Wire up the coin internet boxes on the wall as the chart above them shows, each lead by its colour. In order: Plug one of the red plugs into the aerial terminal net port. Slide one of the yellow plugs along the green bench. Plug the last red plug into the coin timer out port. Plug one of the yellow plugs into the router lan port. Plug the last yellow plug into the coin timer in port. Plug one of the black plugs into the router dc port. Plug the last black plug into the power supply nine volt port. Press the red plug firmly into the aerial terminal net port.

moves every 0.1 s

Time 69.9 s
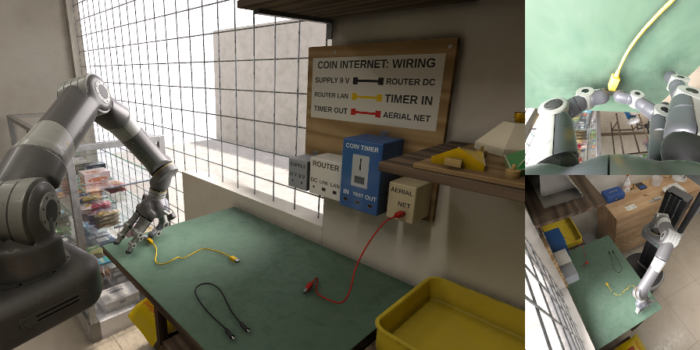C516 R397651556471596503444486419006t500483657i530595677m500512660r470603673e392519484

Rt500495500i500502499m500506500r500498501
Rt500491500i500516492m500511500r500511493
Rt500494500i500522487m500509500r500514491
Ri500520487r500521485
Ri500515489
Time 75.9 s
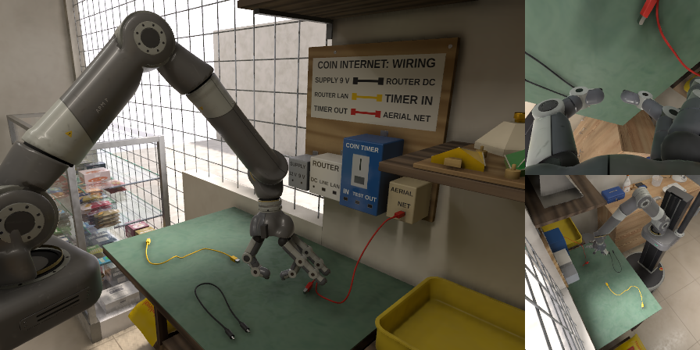C516 R514631457506598481593488465026t500474658i530624657m500524660r470625657e446490439

R531523527493525502500
R533518529494521501500
R533514529495518500500
R534512530496512500500
R535511530498505500500
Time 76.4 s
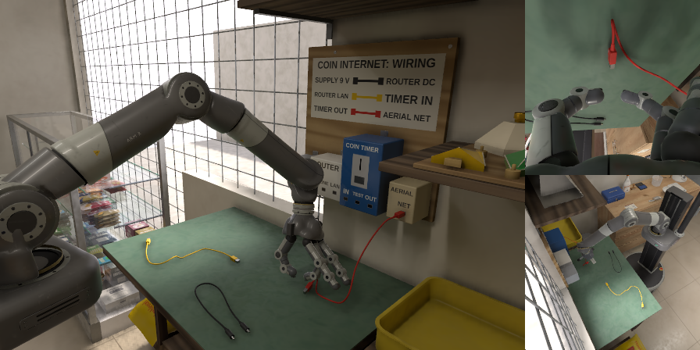C516 R532640473494595470576485437026t500474658i530624657m500524660r470625657e460518456

R529508525500501499500
R521505517
R511501508
R504500502
hold
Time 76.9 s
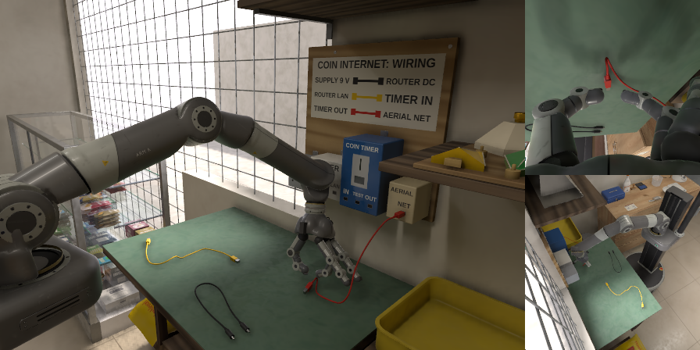C516 R540642479495595470576484437026t500474658i530624657m500524660r470625657e465531458

hold
hold
R500505501501500500500
R500510502501500499500
R501512502501499499500
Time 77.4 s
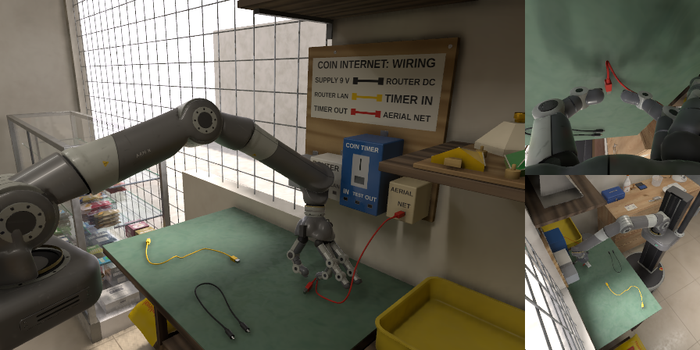C516 R540645480496596472576484437026t500474658i530624657m500524660r470625657e466532458

R501511502502499499500
R500510501
R500509500
R500509500
R500508500
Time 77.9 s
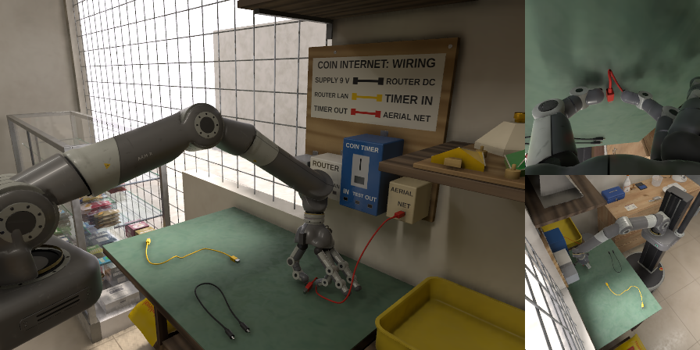C516 R540651480497596473576485437026t500474658i530624657m500524660r470625657e467535458

R500505500
hold
hold
Rt500504500m500496500
Rt500505500m500495500
Rm500495500
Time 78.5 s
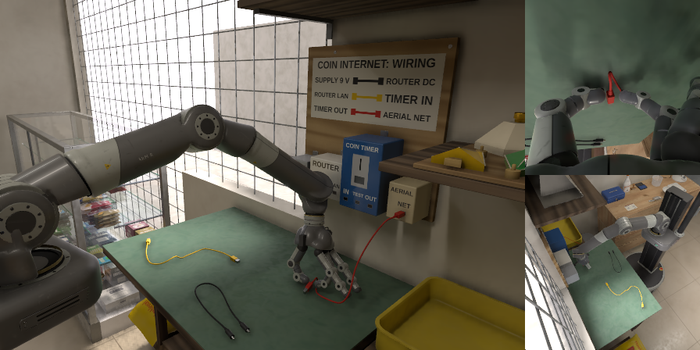C516 R540651480497596473576485437019t500478658i530624657m500520660r470625657e467535459

Rt500504500m500495500
Rt500503500m500495500
Rt500503500m500495500
Rt500504500m500495500
Rt500504500m500495500
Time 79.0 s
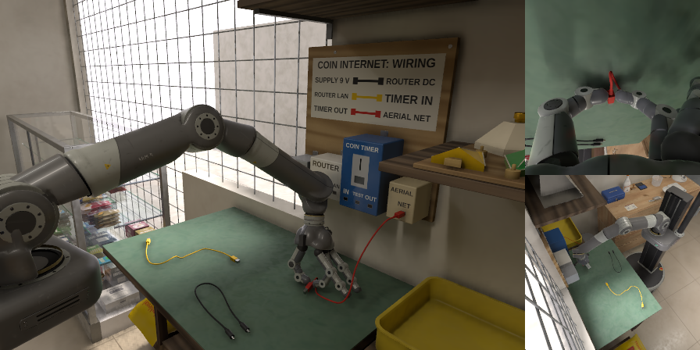C516 R540651480497596473576485437009t500481659i530624657m500514661r470625657e467535459

Rt500506496i500497503m500490494r500498502
Rt500512491i500493506m500480486r500495505
R499500499t500517487i500493506m500473479r500491508
R495496496i500492506m500475482r500491507
R490492492t500518489i500492506m500473483r500492506e496482496
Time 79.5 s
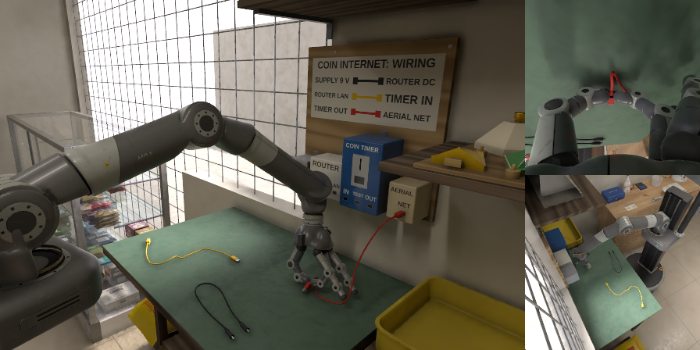C516 R539650479497596473576485437005t500483657i530616664m500512658r470615665e466534458

R487486487498497500500i500492506r500492506e492475496
R485482484496492500500i500492505r500492505
R488480486492484501500i500492505r500492505
R492479487488478502500t500518488i500492505
R496480489487476503500i500492505r500494503
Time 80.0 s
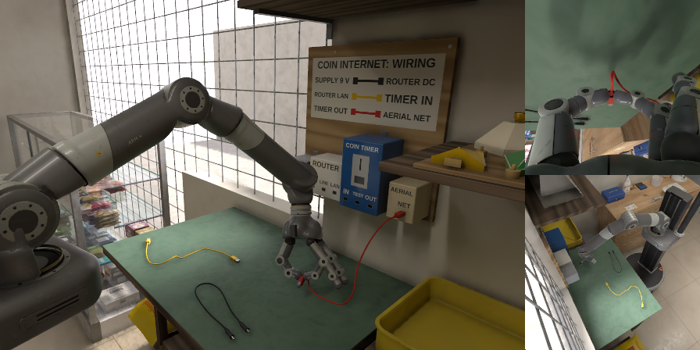C516 R533641472503593463588480458005t500483658i530605671m500512659r470606671e459521459

R500481491486475503500
R502482492485475504500r500495503
R503483494485476504500r500495503
R504484494485476505500
R504484494484477506500
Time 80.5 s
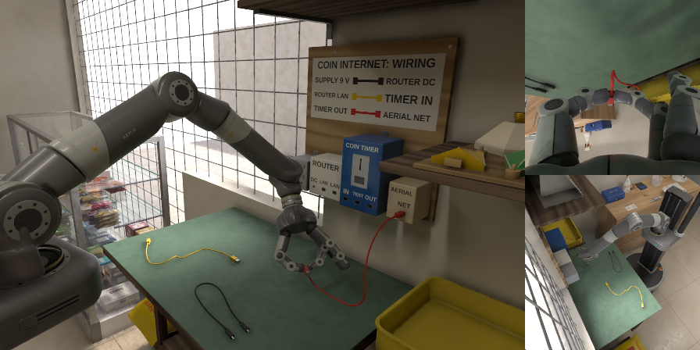C516 R534630467520580444598484513005t500483658i530599675m500512659r470598676e452518464

R505485496483478506500
R505487497483478506500
R505487496483478506500
R506487496483478507500
R507487496482479507500
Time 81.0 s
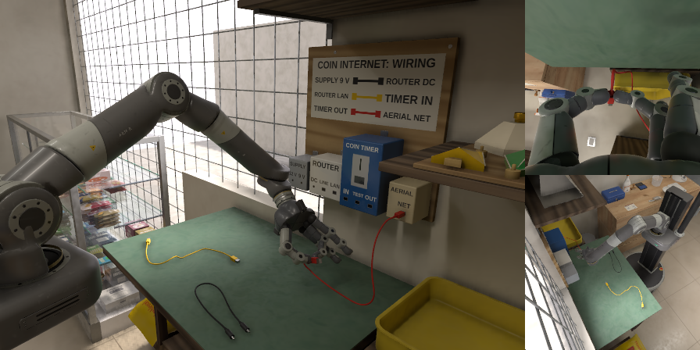C516 R538622464538564433583508555005t500483658i530599675m500512659r470597676e445518469

R507488496482480507500
R506488497482480507500
R506487497481480507500
R507487498480481507500
R507488497480482507500
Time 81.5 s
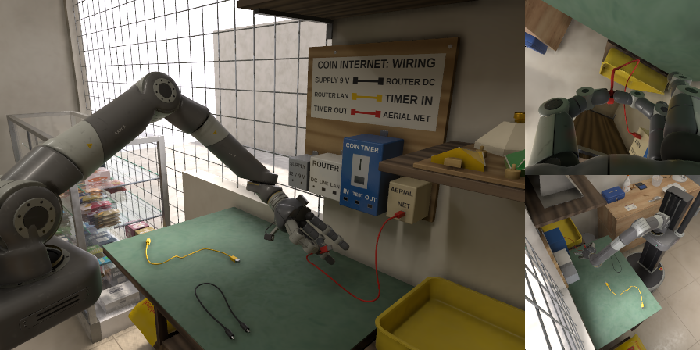C516 R542615463557545431555542573005t500483658i530599675m500512659r470597676e439518473

R507488497479482507500e491500505
R508487497479482507500e491500505
R508487498479483507500e489501506
R508487498478484506500
R509487498478484505500
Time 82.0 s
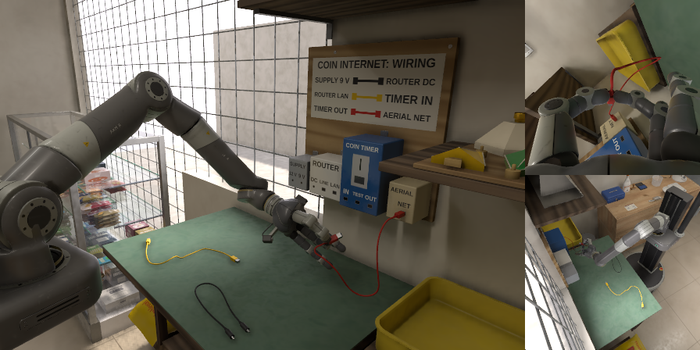C516 R547607461574527438524576561005t500483658i530599675m500512659r470597676e433518476

R509487499477484505500
R510486499477485505500
R511486500477485504500
R513485501476486503500
R514485503475486503500
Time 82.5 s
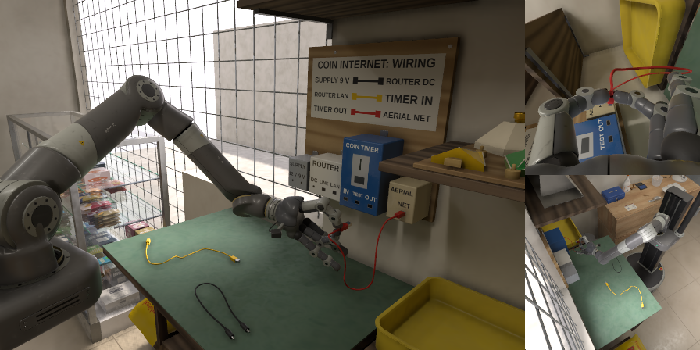C516 R554600462587510452505596529005t500483658i530599675m500512659r470597676e427521480

R516484507477487502500
R517484509480490501500
R516487511488494500500t500519488m500472481r500500499
R514490510496497500500
R508495506499499500500
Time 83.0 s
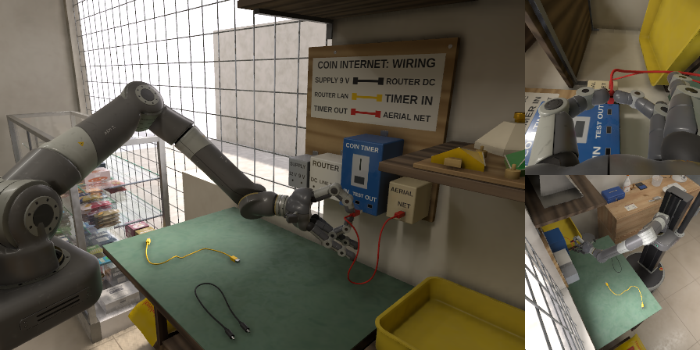C516 R563591467593500464500600500005t500483658i530599675m500512659r470597675e426525482

R502498502r500498501
hold
hold
hold
R502500503501500502500
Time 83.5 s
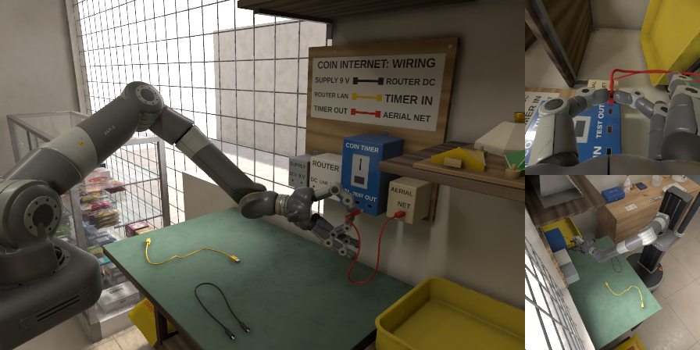C516 R563591468593500464500600500005t500483658i530599675m500512659r470595676e426525482

R503500506502500503500
R504499506503500504500
R505500506503500504500
R506499506
R508500507
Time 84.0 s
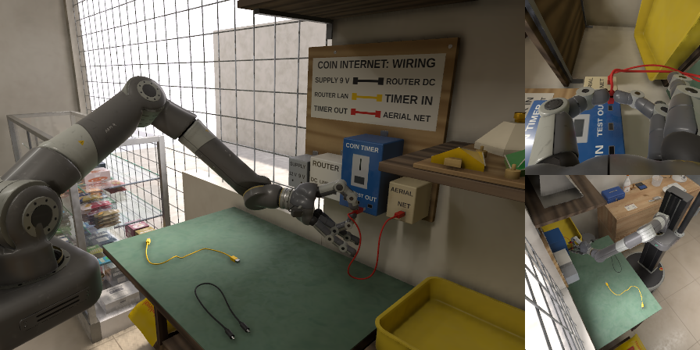C516 R566591471593507464494600504005t500483658i530599675m500512659r470595676e428522480

R509500509
R509500508
R507500506
R505500504
R505500504
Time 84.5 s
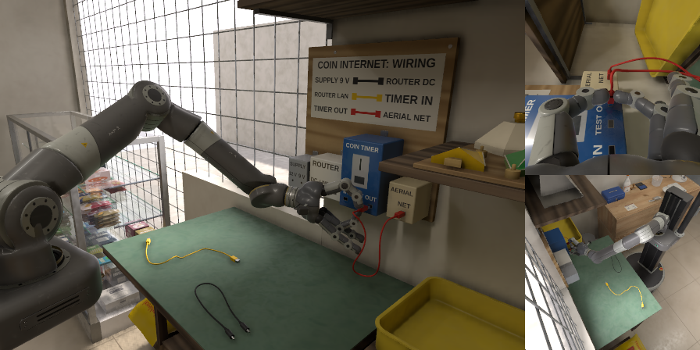C516 R570592475593507464494600504005t500483658i530599675m500512659r470595676e431524480

R505499504
R504500503
R503499503
hold
hold
R503500504
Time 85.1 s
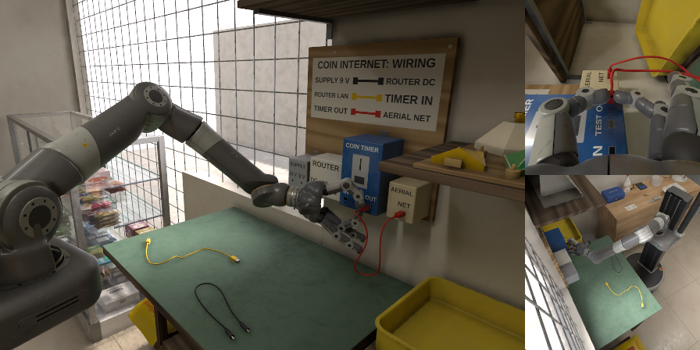C516 R571591475593507464494600504005t500483658i530599675m500512659r470595676e432525480

R504500505
R505499506
R506499507
R507500508
R509500509
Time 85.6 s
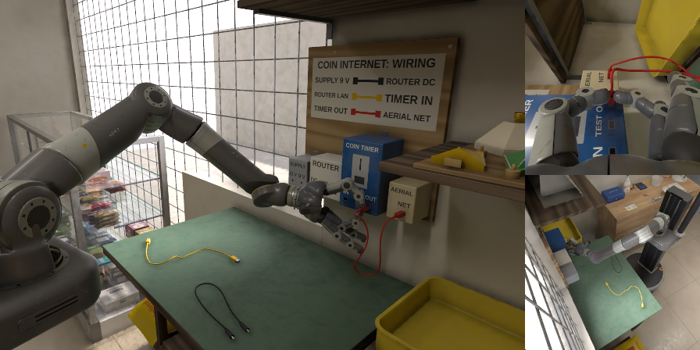C516 R571591475593507464494600504005t500483658i530599675m500512659r470595676e433526480

R510500510
R510500511
R508500508
R506500506
R505500505
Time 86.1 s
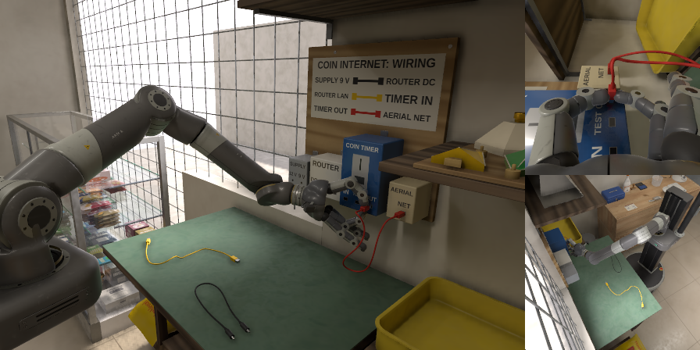C516 R574591478593507464494600504005t500484657i530599675m500512659r470595676e435527480

hold
hold
hold
hold
hold
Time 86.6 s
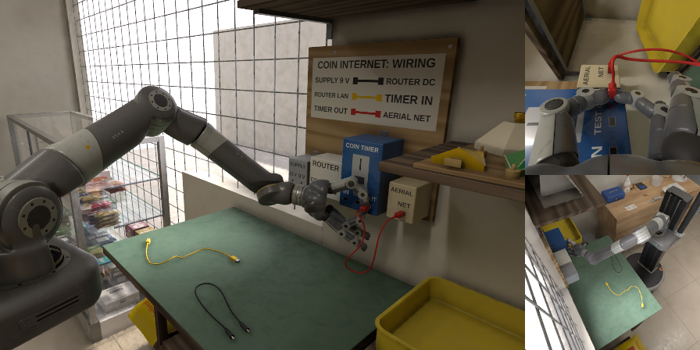C516 R575591479593507464494600504005t500484657i530599675m500512660r470595676e435527480

hold
hold
R500500500
R499500499
hold
R500500498
